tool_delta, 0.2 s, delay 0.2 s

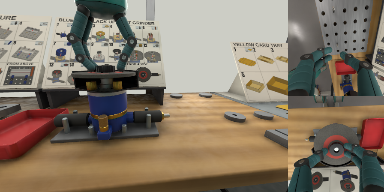R -79 -5 228, -2 100 -1, -99 -2 -11, 40, tips 0 -29 145, 12 28 147, -12 28 147. L -479 -47 132, 0 100 0, 7 0 100, 19, tips 0 19 145, 12 -18 146, -12 -18 147. Base. Head -6 16. Camera 147, 0 27 96, 100 0 0

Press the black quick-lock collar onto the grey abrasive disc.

R502499477500500500526t500483500i500518500m500518500 L500500500500500500501t500501500i500499500m500500500 B500500500
